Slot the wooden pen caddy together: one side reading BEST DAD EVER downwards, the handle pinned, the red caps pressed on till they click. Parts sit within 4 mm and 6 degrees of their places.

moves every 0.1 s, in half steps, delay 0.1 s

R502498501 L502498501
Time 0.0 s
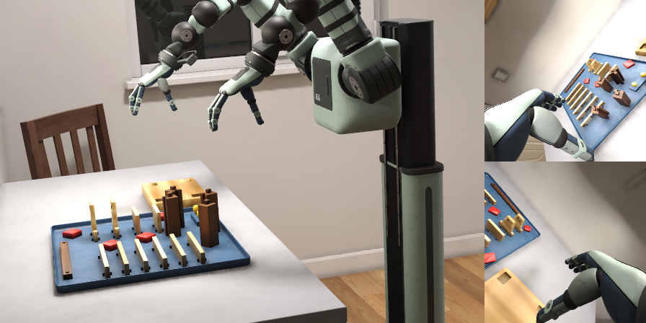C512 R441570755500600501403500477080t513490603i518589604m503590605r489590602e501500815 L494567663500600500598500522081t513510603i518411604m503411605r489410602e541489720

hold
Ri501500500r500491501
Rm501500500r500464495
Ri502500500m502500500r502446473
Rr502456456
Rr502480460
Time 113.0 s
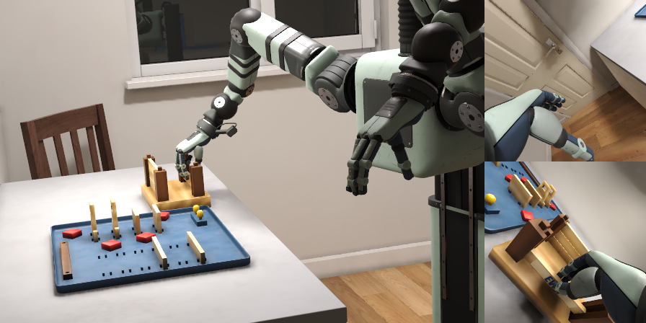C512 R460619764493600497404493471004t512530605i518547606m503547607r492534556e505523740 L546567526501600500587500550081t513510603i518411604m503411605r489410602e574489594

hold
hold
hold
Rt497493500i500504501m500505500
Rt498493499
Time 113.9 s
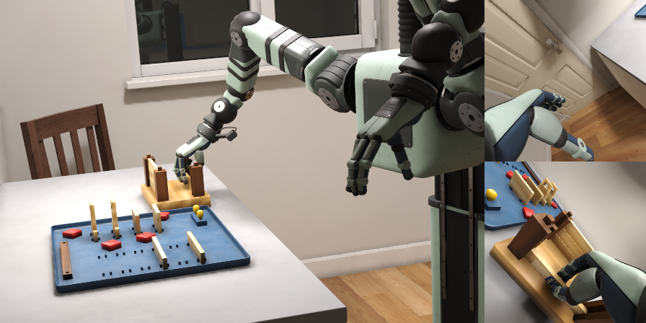C512 R460620764493600498404493471018t510522604i517552607m504553606r492534556e505524740 L546567526501600500587500550081t513510603i518411604m503411605r489410602e574489594

Rt499501500i500504500m500503500
Rt500502500i500504500
Ri500504500
Rt500501500
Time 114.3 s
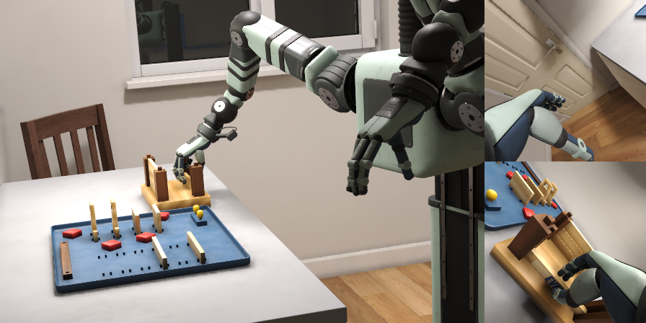C512 R460620764493600498404493471022t509522604i517557607m504556605r492534556e505524740 L546567526501600500587500550081t513510603i518411604m503411605r489410602e574489594

hold
Ri500501499
R503496499t503501500i502497498m502499500
R503486499
R501470498
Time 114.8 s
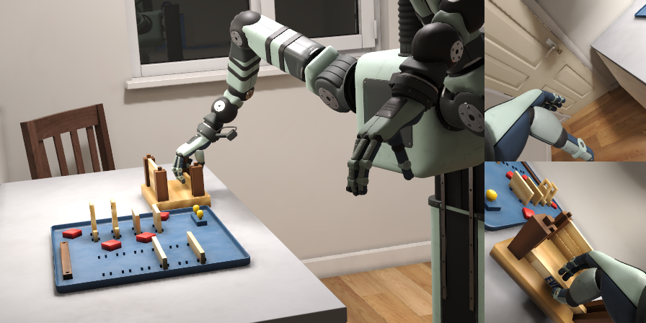C512 R460619764493600498404493471021t511523604i519556605m505556605r492534556e505523739 L546567526501600500587500550081t513510603i518411604m503411605r489410602e574489594

R494448494i501499500
R483432485
R460428466
R440434442499502497500
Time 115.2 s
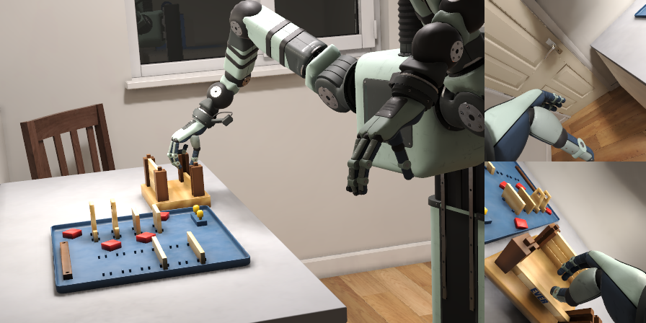C512 R455606761493600497404493471020t512523604i520555605m506556605r492534556e505515732 L546567526501600500587500550081t513510603i518411604m503411605r489410602e574489594

R434450420
R440468407501500498500
R451480397501500498500
R460486389501502498500
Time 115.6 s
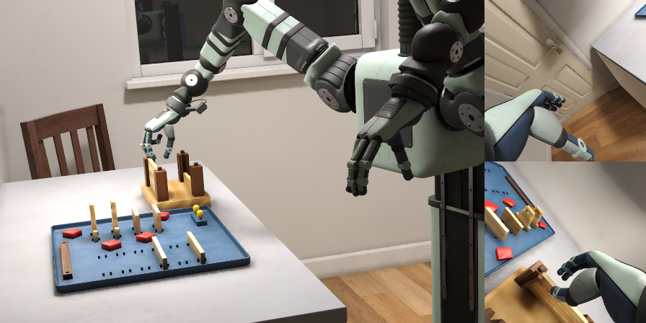C512 R441598741495600498404495472020t512523604i520555605m506556605r492534556e501508716 L546567526501600500587500550081t513510603i518411604m503411605r489410602e574489594

R473492383
R484496380
R493500381501500498500
R502502382
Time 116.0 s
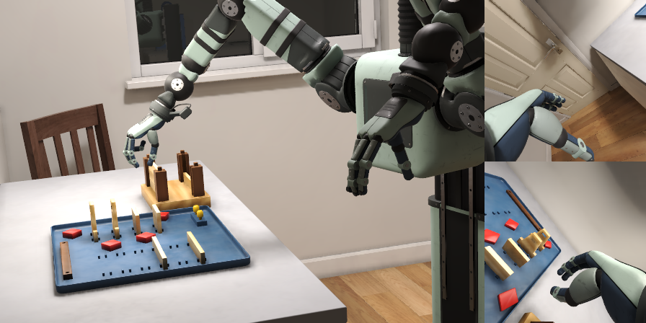C512 R436597715497600499404496473020t512523604i520555605m506556605r492534556e500504696 L546567526501600500587500550081t513510603i518411604m503411605r489410602e574489594

R514506382498502499500
R524508381498502499500
R533510384501500498500
R541512387501500498500
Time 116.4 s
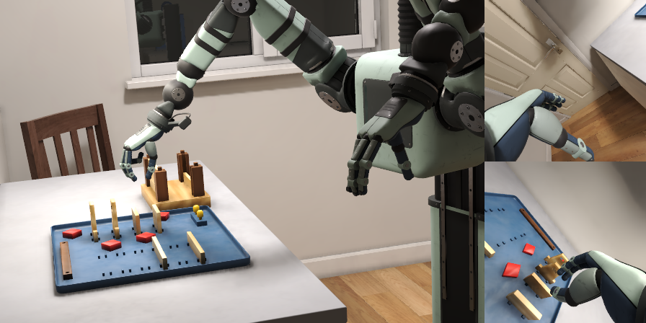C512 R440599688498600499404498474020t512523604i520555605m506556605r492534556e505502677 L546567526501600500587500550081t513510603i518411604m503411605r489410602e574489594

R551516393
R560518398499502497500
R569524406e547496442
R573528418e537486478
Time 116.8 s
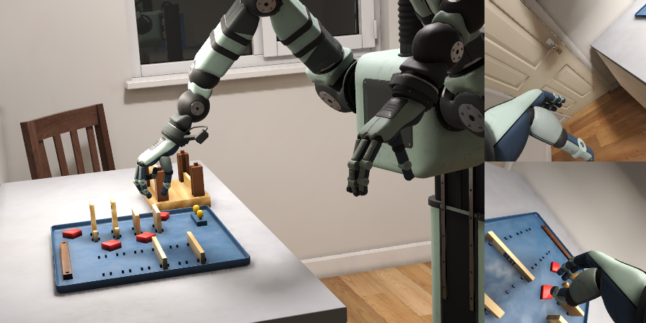C512 R452604665499600499403499475020t512523604i520555605m506556605r492534556e516501660 L546567526501600500587500550081t513510603i518411604m503411605r489410602e574489594

R572532432501500498500e523488493
R566536446e508496498
R554540462e489506503
R540540477498502499500e477514503
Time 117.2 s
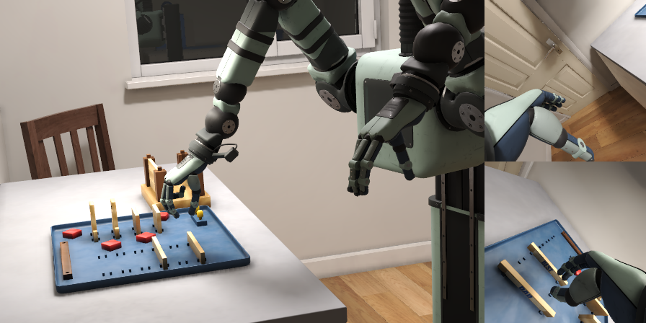C512 R466612653499600500403499475020t512523604i520555605m506556605r492534556e518500659 L546567526501600500587500550081t513510603i518411604m503411605r489410602e574489594

R521532489e476518497
R508524498e483518494
R502512501
hold
